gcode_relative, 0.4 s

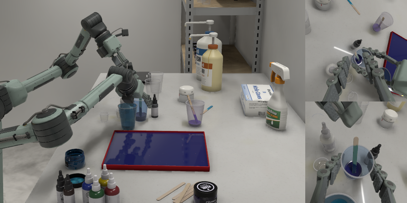R 602 229 66, 19 74 -64, 97 -25 0, 57. L 568 274 154, 58 -10 -81, 46 -78 42, 32. Camera 704 -1233 573, -4 95 -32, 100 4 -1

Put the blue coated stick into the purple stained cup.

T1 G91 G1 X0.0 Y0.0 Z0.0 A0.0 B0.0 C0.0 S55.0
T2 G91 G1 X3.7 Y-1.4 Z-9.2 A-0.4 B0.0 C0.6 S32.0
